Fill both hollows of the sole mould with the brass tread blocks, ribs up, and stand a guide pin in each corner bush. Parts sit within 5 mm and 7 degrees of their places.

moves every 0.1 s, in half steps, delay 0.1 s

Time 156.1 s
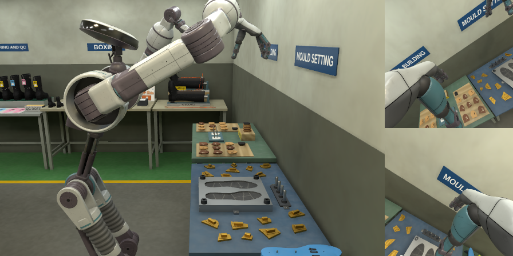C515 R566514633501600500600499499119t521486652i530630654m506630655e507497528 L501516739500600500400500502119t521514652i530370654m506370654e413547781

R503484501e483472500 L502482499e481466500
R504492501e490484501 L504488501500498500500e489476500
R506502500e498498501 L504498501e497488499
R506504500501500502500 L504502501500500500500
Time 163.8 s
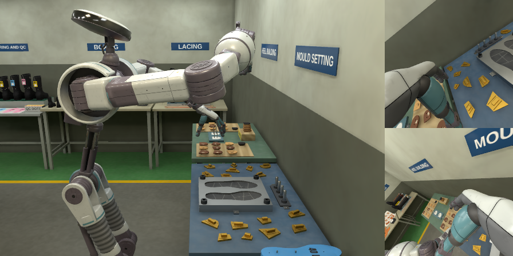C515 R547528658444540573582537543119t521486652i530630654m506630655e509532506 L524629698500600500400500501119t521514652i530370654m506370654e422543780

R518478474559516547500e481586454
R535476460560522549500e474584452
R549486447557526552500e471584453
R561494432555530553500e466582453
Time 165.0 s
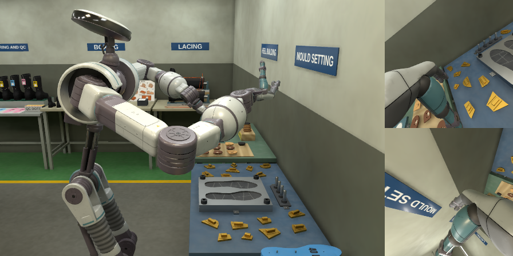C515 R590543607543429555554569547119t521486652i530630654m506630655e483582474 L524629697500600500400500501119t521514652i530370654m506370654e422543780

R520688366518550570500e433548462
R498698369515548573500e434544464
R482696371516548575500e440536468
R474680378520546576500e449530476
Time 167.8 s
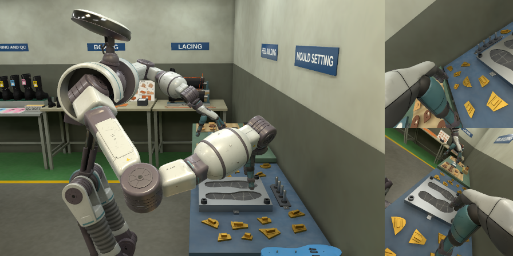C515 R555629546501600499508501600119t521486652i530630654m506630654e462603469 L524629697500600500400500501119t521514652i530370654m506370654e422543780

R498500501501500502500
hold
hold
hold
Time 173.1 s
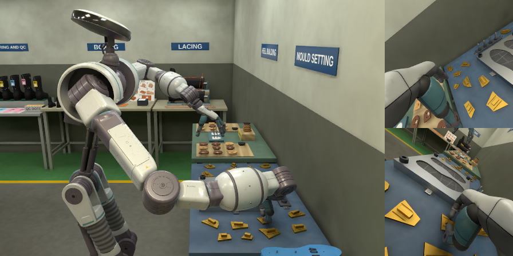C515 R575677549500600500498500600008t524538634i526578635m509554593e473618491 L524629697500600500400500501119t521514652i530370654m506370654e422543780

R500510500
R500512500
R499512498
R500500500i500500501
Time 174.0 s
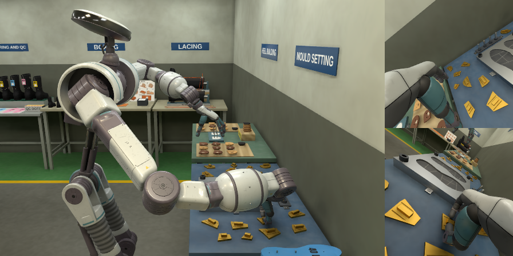C515 R575678549500600500498500600007t524538633i526577635m509554593e473619491 L524629697500600500400500501119t521514652i530370654m506370654e422543780

Rt500502500i500499501
R499502498t500505500i501495500
hold
Rt499499500i500495500
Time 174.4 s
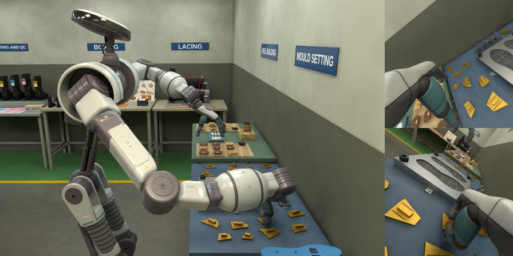C515 R574678549500600500498500600002t524541634i527573635m509554593e473619491 L524629697500600500400500501119t521514652i530370654m506370654e422543780

Rt500498500i500496501
Ri500496501
Rt500504499i500498499m500500499
Rt501508497i501496497m500499496
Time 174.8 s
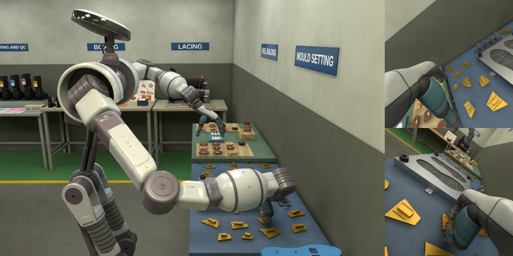C515 R574678549500600500498500600002t524540634i527569635m509554593e473619491 L524629698500600500400500501119t521514652i530370654m506370654e422543780

Rt501511495i501494495
Rm500500496
Rt501510496i502491496m500500496
Rt501509497m500500496
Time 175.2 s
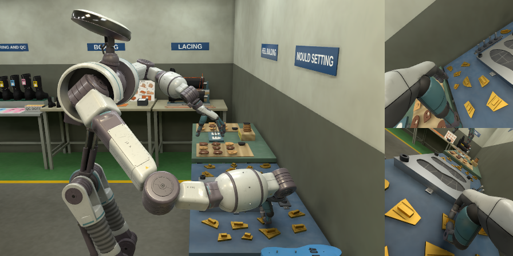C515 R574678549500600500498500600000t524543632i527570635m509554588e473619491 L524629697500600500400500501119t521514652i530370654m506370654e422543780

Rm500500496
R500500500m500500496
R500492500
R501480502m500500496
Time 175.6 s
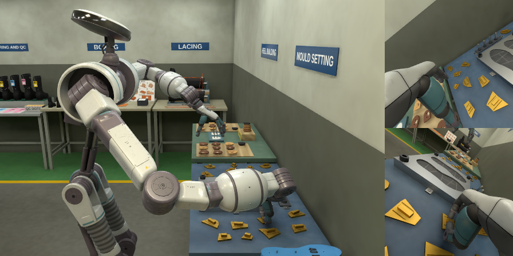C515 R574678549500600500498500600000t524543633i528570635m509554583e473618491 L524629697500600500400500501119t521514652i530370654m506370654e422543780

R496458508500508500500
R491442516502520499500
R481448530502540499500m500502498
R473464544504558499500
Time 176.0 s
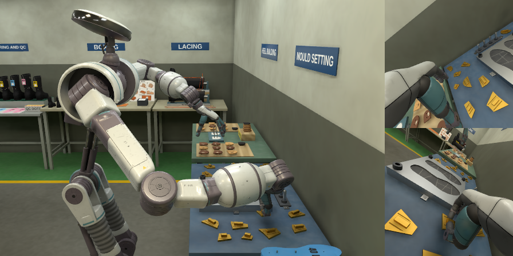C515 R573668552501600501514499599000t524543633i528570635m509555579e469618486 L524629697500600500400500501119t521514652i530370654m506370654e422543780

R467486552504568499500
R467494556504574499500
R466500559503576497500
R466500559504574494500
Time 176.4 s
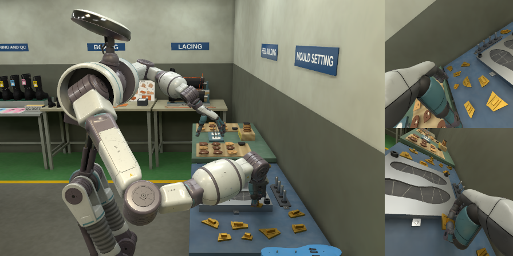C515 R566666564502600502562498579000t524543633i528570635m509556578e456624482 L524629697500600500400500501119t521514652i530370654m506370654e422543780

R464502560502574495500
R464502561502576495500e454576561
R467500563502578495500
R466500561501578496500
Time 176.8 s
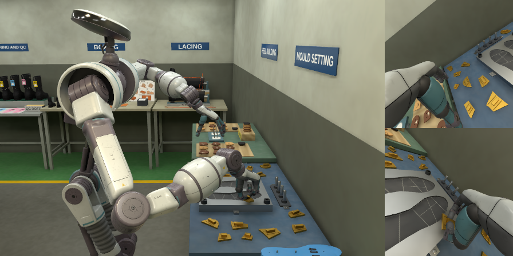C515 R559666576506600503593494535000t524543633i528570635m509556578e446639492 L524629697500600500400500501119t521514652i530370654m506370654e422543780

R471498555498572494500
R472500548497562497500
R482502534497542497500
R490504519497522499500
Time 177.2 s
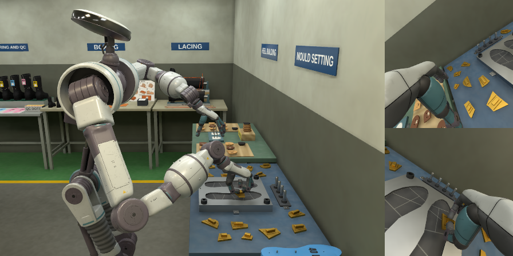C515 R554666585508600500600492495000t524543633i528570635m509556578e443650509 L524629698500600500400500501119t521514652i530370654m506370654e422543780

R496502506497510499500
hold
hold
hold
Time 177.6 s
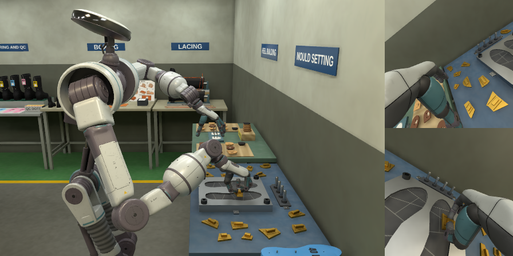C515 R553666586509600499599491488000t524543633i528570635m509556578e442652514 L524629697500600500400500501119t521514652i530370654m506370654e422543780

hold
R501504502
R503510501
R502512499499502498500
R502512499
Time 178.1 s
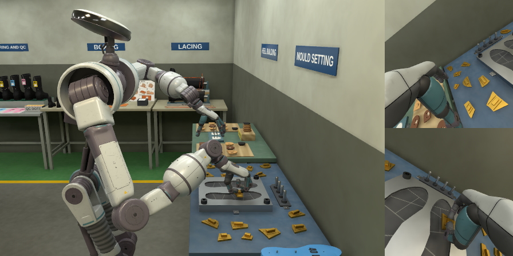C515 R554667586509600498599491488000t524543633i528570635m509556578e442653515 L524629697500600500400500501119t521514652i530370654m506370654e422543780

R500512500
R500510500
R500510500
R500508500
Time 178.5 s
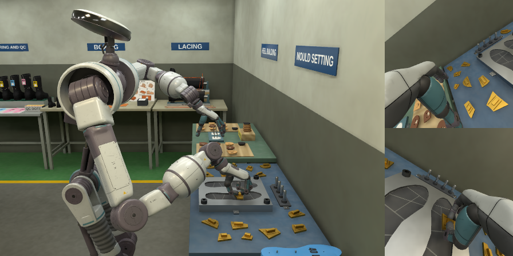C515 R554670586510599498599490487000t524543633i528570635m509556578e441653515 L524629697500600500400500501119t521514652i530370654m506370654e422543780

R499506498
R499502496
R500500494
hold
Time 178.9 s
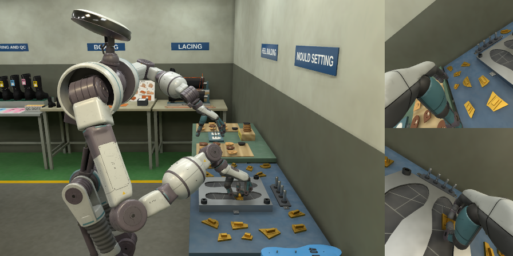C515 R553671586510599498599490487000t524543633i528570635m509556578e440653515 L524629697500600500400500501119t521514652i530370654m506370654e422543780

R499500496
R499504498
R500506500t502508497i501491494
R500504500
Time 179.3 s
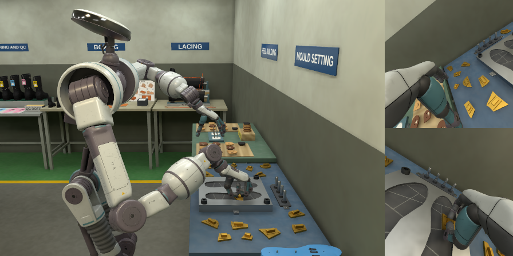C515 R554672585510599498599490487000t524543633i528570635m509556578e440653514 L524629697500600500400500501119t521514652i530370654m506370654e422543780

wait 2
Rt501505498i501494496
R500502500t500501500i500498500
Rt500499500i500501500
R500500500
Rt500499500i500501500
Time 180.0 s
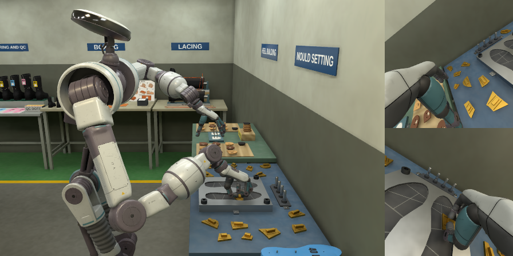C515 R553672585510599498599490487002t524542633i527572636m509556578e440653514 L524629697500600500400500501119t521514652i530370654m506370654e422543780

R500498500t500498500i500501500
R500492500t500496500i499504499
R499482498t500495500i499505499
R498476494500494500500t500497500m500499502
R494476483499488503500t501500500m500499507
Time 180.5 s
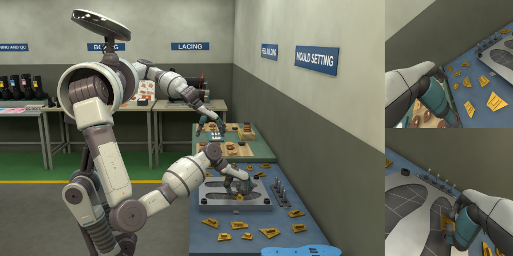C515 R553668584510599498599490489009t524537632i526577635m509556579e440653513 L524629698500600500400500501119t521514652i530370654m506370654e422543780

R485484457499470503500t501501501i500501501e490466419
R476494432501450504500m500500507e470450379
R468500410502436506500m500500507e442454385
R465500400502430506500m500500506e434454396
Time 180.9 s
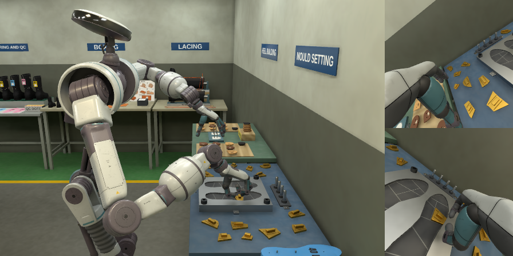C515 R549667572508600499598492521008t524538633i526578636m509555588e435645494 L524629697500600500400500501119t521514652i530370654m506370654e422543780

R463500396502426506500m500500504e450428382
R463500396500426506500m500500502e471398370
R464498394500424506500e484386378
R464498392500424506500e491394403
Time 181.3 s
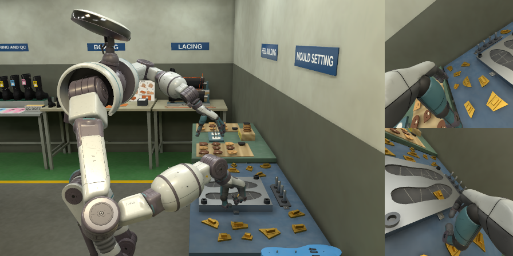C515 R541666551504600501573496568008t524538633i526578636m509555592e427626469 L524629698500600500400500501119t521514652i530370654m506370654e422543780

R464500392500422506500m500500501e498414429
R463500394500422506500e504434452
R465514402499428504500
R470530415498438505500
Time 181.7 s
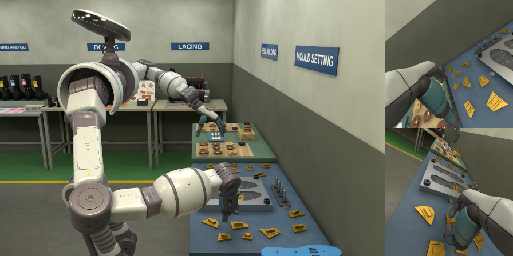C515 R533667529502600501527499596008t524538633i526578636m509555593e427611458 L524629697500600500400500501119t521514652i530370654m506370654e422543780

R479538440498456505500
R490530465499474503500
R495518487
R497508497
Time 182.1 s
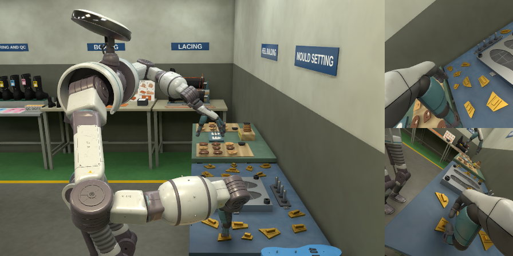C515 R530673520500600500505500600008t524538633i526578636m509555593e428611458 L524629697500600500400500501119t521514652i530370654m506370654e422543780

hold
hold
hold
R499502498
R499506498
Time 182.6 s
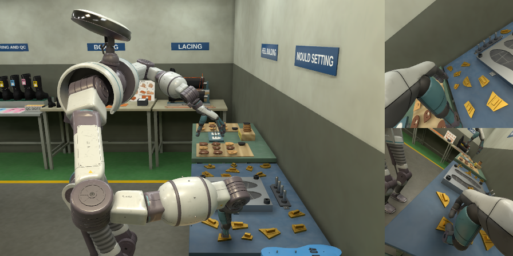C515 R530674520500600500505500600008t524538633i526578636m509555593e428611458 L524629697500600500400500501119t521514652i530370654m506370654e422543780

R499510498
R499512498
R500512500498500501500
R500512500
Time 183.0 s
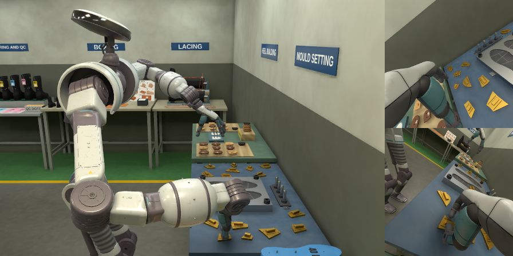C515 R530676520500600499505501600008t524538633i526578636m509555593e428612458 L524629697500600500400500501119t521514652i530370654m506370654e422543780

R500510500
R500512500
R500510500
R500506500
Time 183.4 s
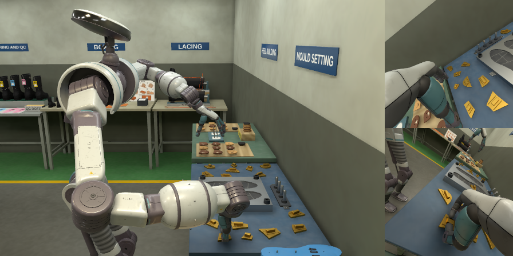C515 R530678520500600499505501600007t524538633i526577635m509555593e428613459 L524629697500600500400500501119t521514652i530370654m506370654e422543780

hold
Rt500504500i500496500
Rt499505500i500495500
hold
Rt500499500i501496501
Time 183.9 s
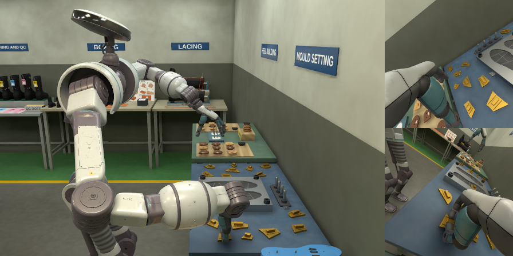C515 R530678520500600499505501600002t524542634i527573635m509555593e428613459 L524629698500600500400500501119t521514652i530370654m506370654e422543780

Ri500496501
Rt501500499i500501500
Rt500505498i500499499m500500498
Rt501509496i501496497m500499496
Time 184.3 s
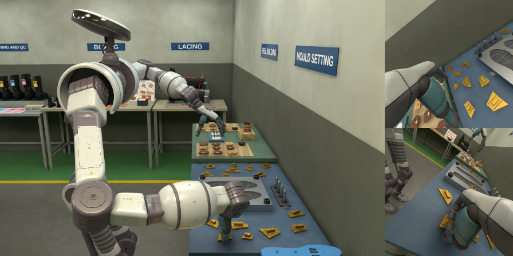C515 R530678520500600499505501600002t524541633i527571635m509555593e428613459 L524629698500600500400500501119t521514652i530370654m506370654e422543780

Rt501510496i501493497
Rm500500496
Ri502492497m500500496
Rm500500496
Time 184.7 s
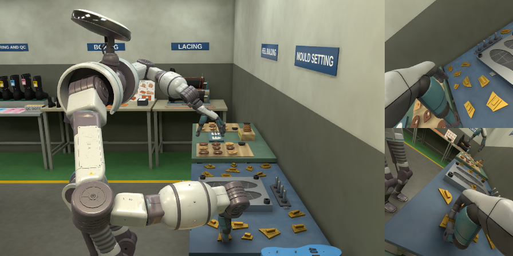C515 R530678520500600499505501600000t524543632i527571634m509554588e428613459 L524629697500600500400500501119t521514652i530370654m506370654e422543780

Ri501491496m500500496
Rm500500496
hold
R501498502t501509497m500500496
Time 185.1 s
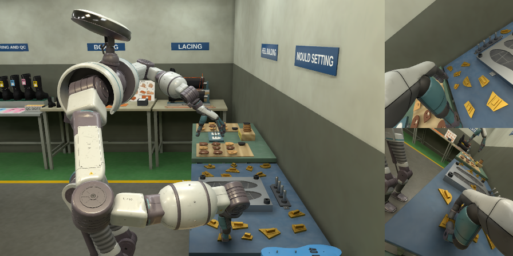C515 R530678520500600499505501600000t524543633i527571635m509554583e428613459 L524629697500600500400500501119t521514652i530370654m506370654e422543780

R501490502
R504468518500492500500
R510440539502484499500i502491495m500502498
R518432574502470499500
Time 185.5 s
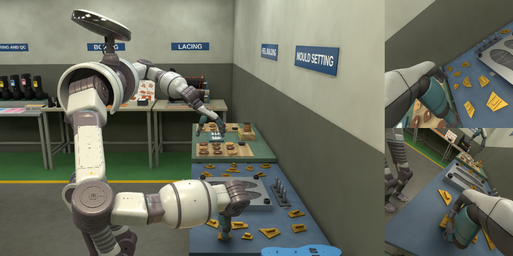C515 R530674522500600500501500600000t524544633i527571635m509554580e431612459 L524629697500600500400500501119t521514652i530370654m506370654e422543780

R525440606503456501500
R530460627503448501500
R533480635503446501500
R534494637503444503500
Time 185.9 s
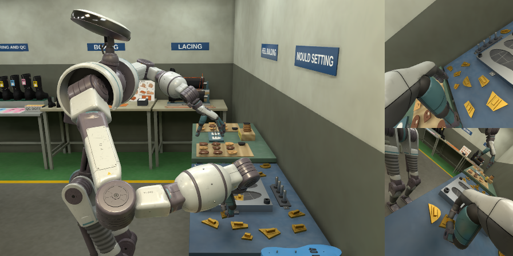C515 R535663545500600501470499595000t524544633i527571635m509556578e452618473 L524629697500600501400500500119t521514652i530370654m506370654e423543780

R534498637501444504500
R534498637501444502500
R532498637503444501500e611494616
R532498637503444501500e618460605
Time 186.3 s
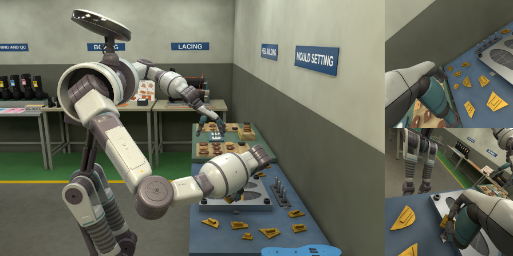C515 R542663574497600503434496575000t524544633i527571635m509556578e477621498 L524629697500600501400500501119t521514652i530370654m506370654e423543780

R531498635501444502500e620434604
R533498635501446502500e615424616
R531498635503446501500e604422631
R530500625503448501500e589424636
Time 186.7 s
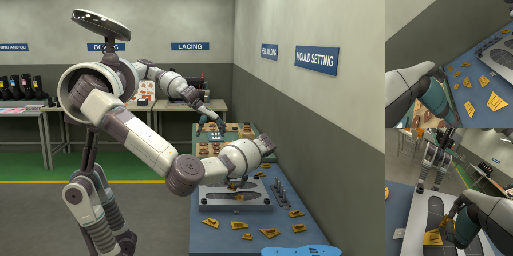C515 R548663603495600502409494542000t524544633i527571635m509556578e501606523 L524629697500600501400500500119t521514652i530370654m506370654e423543780

R526502614501454502500e573422635
R519510583500468500500e549442608
R512516547499482498500e521474567
R506514517501492497500e504496530
